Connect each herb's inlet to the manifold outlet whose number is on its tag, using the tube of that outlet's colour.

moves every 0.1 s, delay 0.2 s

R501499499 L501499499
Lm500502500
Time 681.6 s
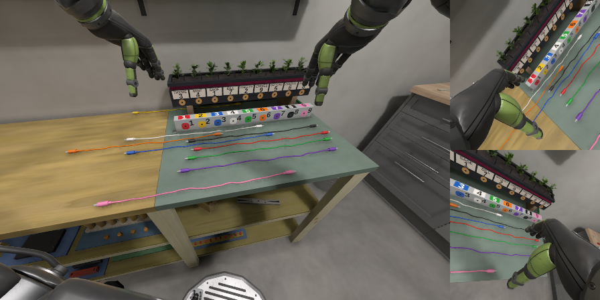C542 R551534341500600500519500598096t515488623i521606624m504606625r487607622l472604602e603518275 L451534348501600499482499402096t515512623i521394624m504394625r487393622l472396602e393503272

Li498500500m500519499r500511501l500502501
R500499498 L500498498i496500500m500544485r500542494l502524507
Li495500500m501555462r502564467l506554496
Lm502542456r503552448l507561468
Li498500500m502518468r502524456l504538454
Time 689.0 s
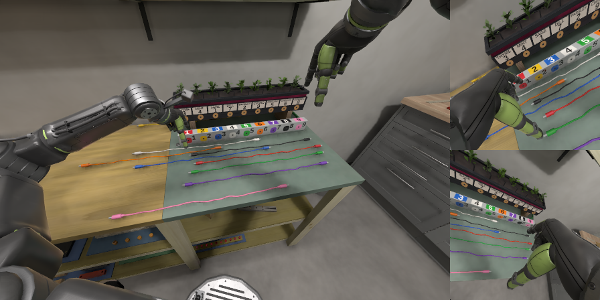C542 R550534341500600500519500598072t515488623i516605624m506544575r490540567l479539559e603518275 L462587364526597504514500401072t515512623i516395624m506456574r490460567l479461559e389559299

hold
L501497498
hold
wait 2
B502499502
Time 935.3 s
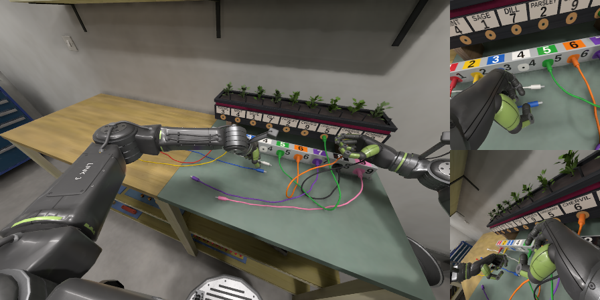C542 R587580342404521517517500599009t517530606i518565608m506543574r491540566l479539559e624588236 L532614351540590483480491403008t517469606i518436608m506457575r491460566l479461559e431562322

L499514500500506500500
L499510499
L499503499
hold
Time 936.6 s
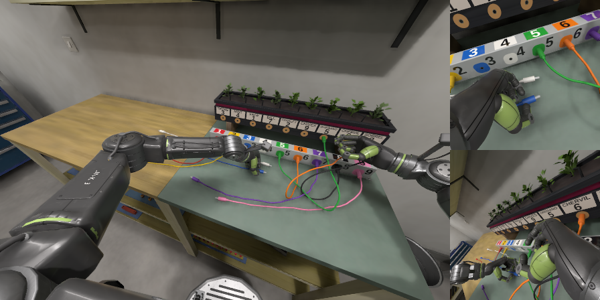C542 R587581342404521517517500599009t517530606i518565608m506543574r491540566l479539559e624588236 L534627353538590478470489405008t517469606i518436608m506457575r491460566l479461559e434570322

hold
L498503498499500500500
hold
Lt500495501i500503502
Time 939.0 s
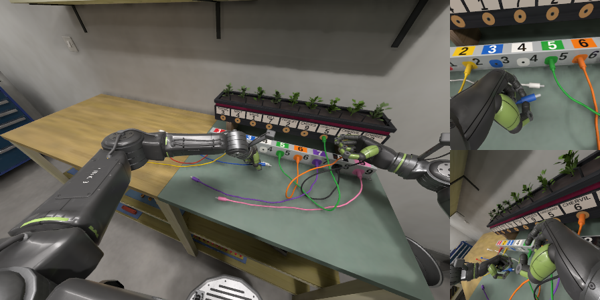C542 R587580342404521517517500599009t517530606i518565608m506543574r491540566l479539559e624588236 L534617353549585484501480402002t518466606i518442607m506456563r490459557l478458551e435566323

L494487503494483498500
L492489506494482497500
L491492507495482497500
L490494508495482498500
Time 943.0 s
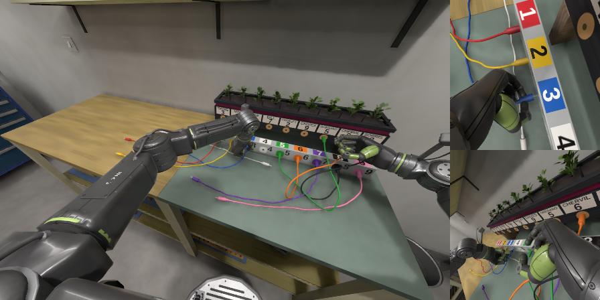C542 R587580342404521517517500599009t517530606i518565608m506543574r491540566l479539559e624588236 L524620379558578523581445482000t515463606i518441608m506455563r490457556l478458551e453569323

L503497509
L503497510
L503497511t507476483i506524482
L503497510502500499500
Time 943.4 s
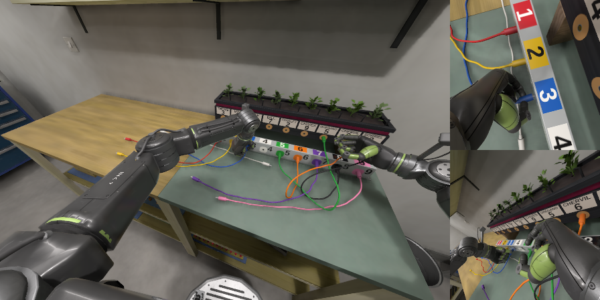C542 R588580343404521517517500599009t517530606i518565608m506543574r491540566l479539559e625589237 L525620381558578523581444482000t515463605i518441608m506455563r490457556l478458551e455569323

L503497510
hold
hold
L502497505t507478485i506524483
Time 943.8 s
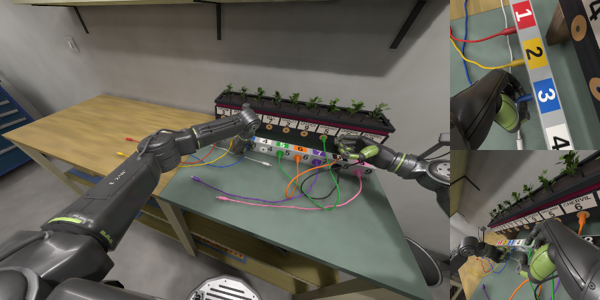C542 R588580343404521517517500599009t517530606i518565608m506543574r491540566l479539559e625589237 L526620382558577525581444482000t514462605i518440608m506455563r490457556l478458551e456569324

L500497501t504489494i503513493
L498498497t500501500i500501500
L498498497t499503500i499498500
Lt499505501i498496500
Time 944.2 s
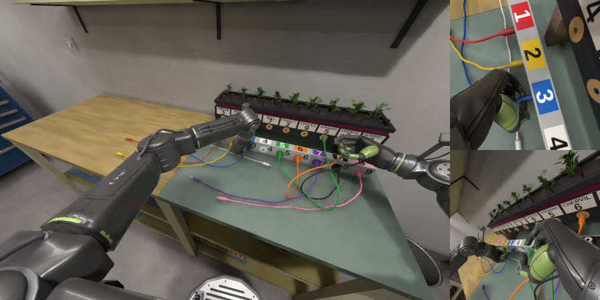C542 R588580343404521517517500599009t517530606i518565608m506543574r491540566l479539559e625588237 L525620381559577525581444482000t514462605i520440608m506455563r490457556l478458551e454569323

hold
Lt500502500
Li499499499
L497498498
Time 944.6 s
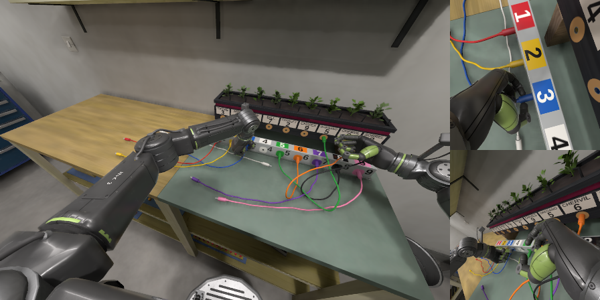C542 R587580342404521517517500599009t517530606i518565608m506543574r491540566l479539559e624588236 L525620380559577525581444481006t513467606i518436608m506455563r490457556l478458551e453569322

L492491496
L486483492t501501500m500501503r500501502l500501501
L481480485t502502501m500501507r500502505l500502504
L480483479t503502501i500501500m500502507r500501504l500501503e475492502
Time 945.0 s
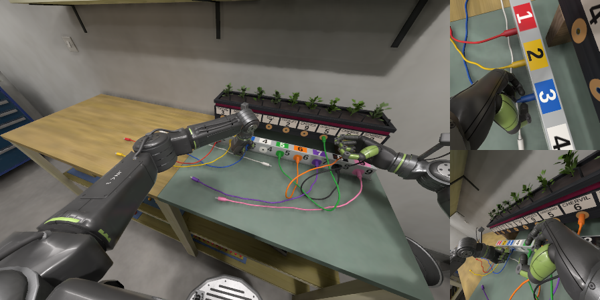C542 R587580342404521517517500599009t517530606i518565608m506543574r491540566l479539559e624588236 L523617379559577525581444481007t513467605i518435607m506455563r490457556l478458551e449568323

L487490485t503502501m500501507r500503504l501501505
L495496494m500500505r500502504l501501504
Ll501501504
Ll500500502
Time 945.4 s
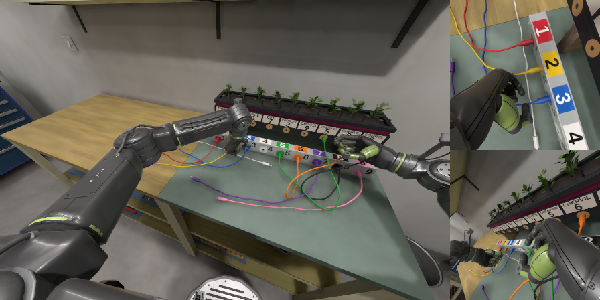C542 R587580342404521517517500599009t517530606i518565608m506543574r491540566l479539559e625588236 L517612373559577525581444481008t517469606i518436607m506457571r490460561l478460556e442566323

Lr500500502l500500502
Lm500500501l500500501
R503499497 L497495495
R512500495 L495489487r500499501
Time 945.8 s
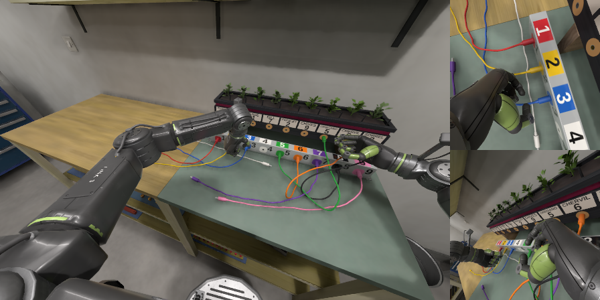C542 R587580342404521517517500599009t517530606i518565608m506543574r491540566l479539559e624588236 L517612373559577525581444481008t517470606i518436607m506457574r490460565l478461559e442566323

R522501492 L496486484502504501500
R531502489 L502487486504511502500
R537503487500499500500 L507489491505515502500
R539503487 L510490494506516502500
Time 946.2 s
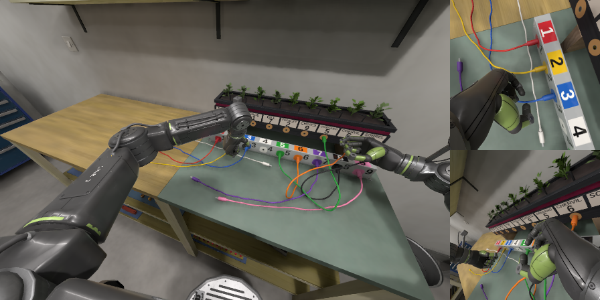C542 R595581340404521517517500599009t517530606i518565608m506543574r491540566l479539559e625588234 L516608368559577523580445476008t517470606i518436607m506457574r490460566l478461560e439564323

R537503488 L512490495506517503500
R534502488 L512491495506517503500
R529502490 L513491496506517502500
R521501492 L513492497506516502500
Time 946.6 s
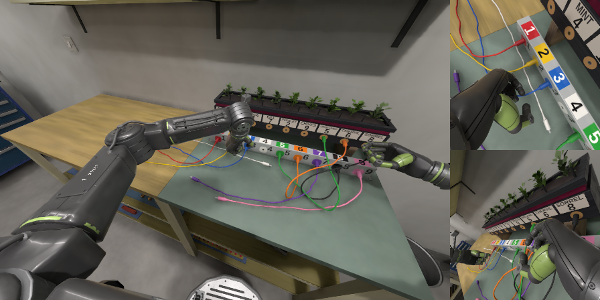C542 R612583335403520516516500599009t517530606i518565608m506543574r491540566l479539559e625587234 L521604365561578515574452453008t517470606i518436607m506457574r490460566l478461560e439562324

R512500495500499500500 L513492497506516502500
L514492498506516502500e506492501
L514493498506516502500
L514494498506517502500
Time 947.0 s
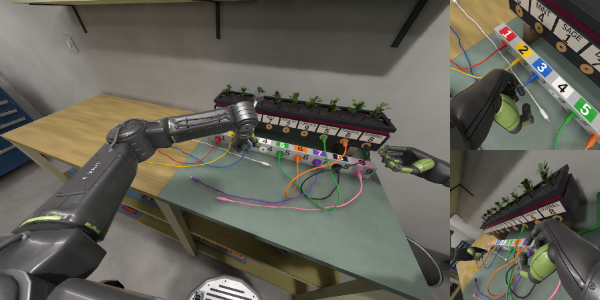C542 R621584332403520515516500599009t517530606i518565608m506543574r491540566l479539559e625586237 L528601364561579506560459431008t517470606i518436607m506457574r490460566l478461560e440560324

L514496497506517502500
L515497497506516502500
L515500498506516503500
L514504498506516503500
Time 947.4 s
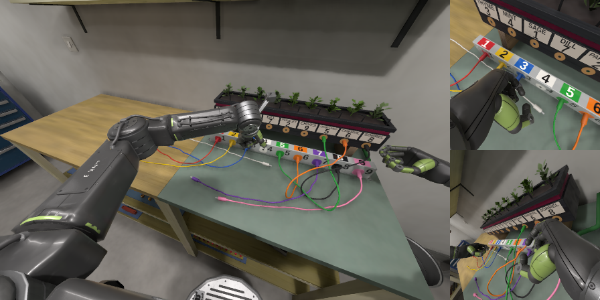C542 R620584332403520515516500599009t517530606i518565608m506543574r491540566l479539559e625586236 L535599363558581497539469413008t517470606i518436607m506457574r490460566l478461560e443559324

L511508498506516502500
L507512499506516502500
L504514500506516502500e499504500
Re501497500 L502515499506516502500
